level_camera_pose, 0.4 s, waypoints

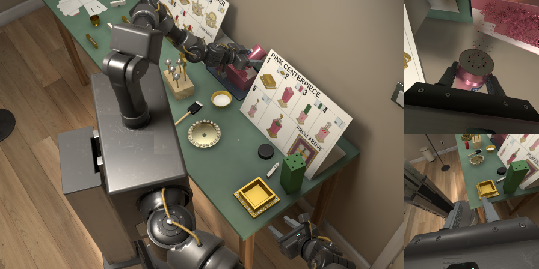R 152 1294 562, -44 57 70, 85 0 53, 45. L 133 1398 1337, 80 48 36, -41 0 91, 58. Base. Camera 1565, -5 82 57, 100 6 0
R538823390456557570585500553045 L533850584580548536459500591058 B500500500

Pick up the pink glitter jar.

L538850586581547536460500592048
